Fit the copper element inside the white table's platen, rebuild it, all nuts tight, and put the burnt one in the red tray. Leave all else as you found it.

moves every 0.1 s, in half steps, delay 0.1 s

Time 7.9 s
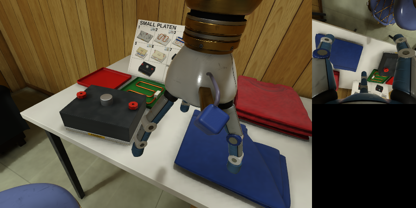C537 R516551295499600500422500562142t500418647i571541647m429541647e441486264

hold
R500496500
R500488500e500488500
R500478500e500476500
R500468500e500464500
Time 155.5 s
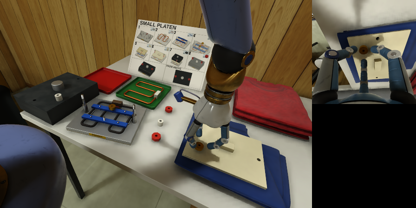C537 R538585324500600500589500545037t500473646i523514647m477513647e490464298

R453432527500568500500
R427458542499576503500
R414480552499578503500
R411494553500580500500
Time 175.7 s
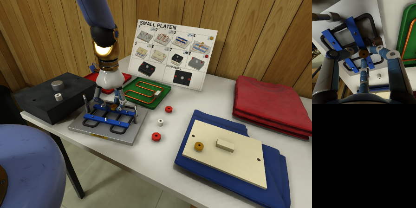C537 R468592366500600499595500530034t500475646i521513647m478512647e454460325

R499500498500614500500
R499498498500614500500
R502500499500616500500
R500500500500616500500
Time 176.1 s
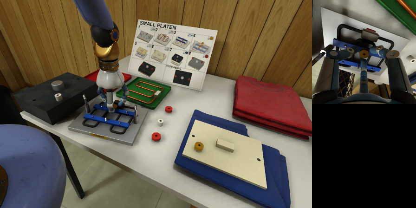C537 R468592366500600499584500447034t500475646i521513647m478512647e447461327

R498500501500614500500
R500500500500614500500
R500500500500616500500
R500502500500616500500e467510510
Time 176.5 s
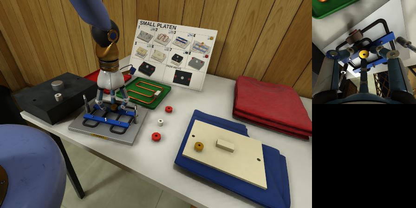C537 R468592366499600500514500401034t500475646i521513647m478512647e439462330

R499504498500616500500
R502504499500590500500
R500502500500542500500
hold
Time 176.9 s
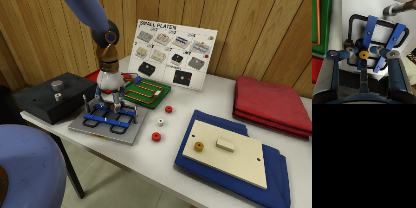C537 R468593366500600500445500417034t500475646i521513647m478512647e433465332

hold
hold
R500500500500500500500t500502500i498498500m503499500
Rt500505500i496497500m505498500
hold
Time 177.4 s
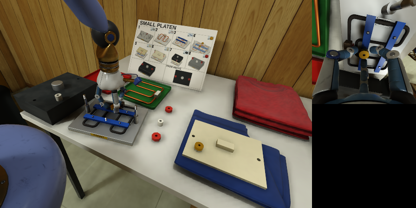C537 R468593366500600500444500417032t500476646i521512647m479512647e432465332

Rt500505500i495498500m505497500
Rt500505500i495498500m505497500
Rt500505500i495498500
Rt500502499i496498498m504498498
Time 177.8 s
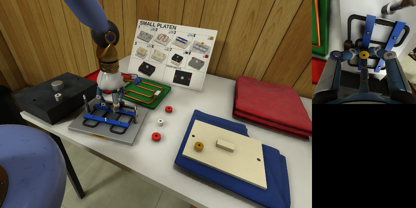C537 R468593366500600500444500417022t500481647i516510647m483510648e432465332

Rt500507496i489493494m511494494
Rt500513493i483490489m518490489
Rt500515492i481489488m519489488
R500498500500492500500t500514493
R500498500500452500500i482489489m518490489
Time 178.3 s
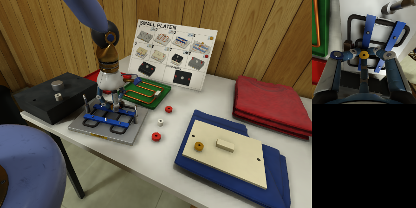C537 R468593366500600500444500417019t500483646i515509646m485509646e432465332

R500498500500408500500
R500496500500388500500
R500496500500384500500
R500496500500384500500
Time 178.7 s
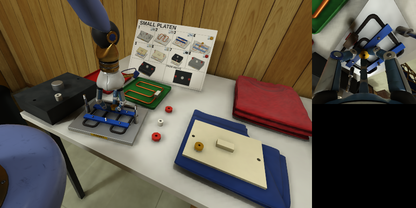C537 R468593366500600500508500400019t500483646i515509646m485508646e437463331

R500496500502384499500
R500496500502384499500
R502496499500384500500
R500496500500384500500
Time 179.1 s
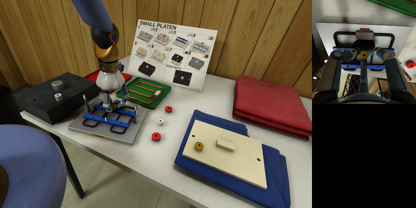C537 R468593366500600500581500442019t500483646i515509646m484508646e445462328

R500496500500384500500e541494483
R500496500500384500500
R500496500500386500500i483488489m519492489
R500496500500386500500
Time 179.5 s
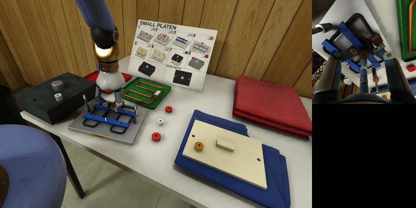C537 R468593366500600500597500525019t500483646i515509646m484508646e453461326

R502496499500384500500
R500496500500384500500
R500496500500384500500
R500496500500384500500
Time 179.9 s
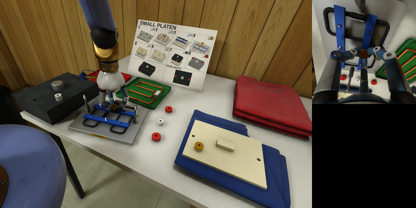C537 R468593366500600500544500590019t500482646i515509646m485509646e460461323

R500496500499386498500
R500496500499386498500e543508482
R500496500500384500500
R502496499500384500500
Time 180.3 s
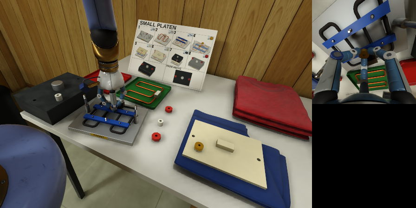C537 R468593366501600500460500592019t500483646i515509646m485509646e468463320

R500496500500384500500m518490490
R500496500500384500500
R502496499500384500500
R500496500499386498500
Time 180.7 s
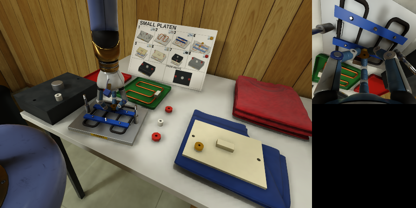C537 R468593366500600500404499529019t500483646i516509646m485509646e477466316

R500496500499386498500
R500496500500384500500
R502496499500384500500
R502496499500384500500
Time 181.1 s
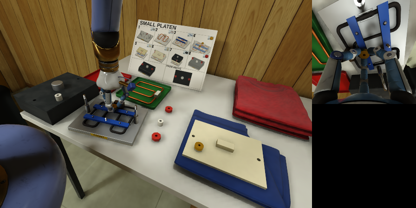C537 R468593366499600500416500446019t500483646i515509646m485509646e485470313

R502496499500384500500e536528483
R500496500500384500500
R500496500499392498500
R502496499499432498500
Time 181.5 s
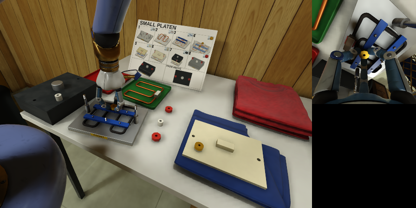C537 R467593366499600500486499401019t500483646i515509646m485509646e493476310

R502496499500476500500
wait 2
Rt500510495i487490492m515493492
Rt500503499i495497498m505497498
Rt500499500i501500500m499500500
Rt500499500i501501500m499501500
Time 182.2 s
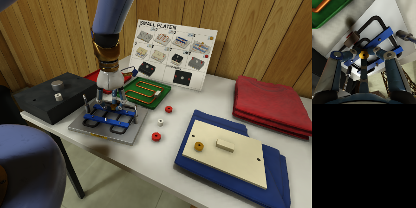C537 R467593366499600499507499400020t500482646i515509646m484509647e494478309

R500498500t500498500i502501500m499501500
R499500498500500500500i502501499m499501499
Rt500495500i505502500m496502499
hold
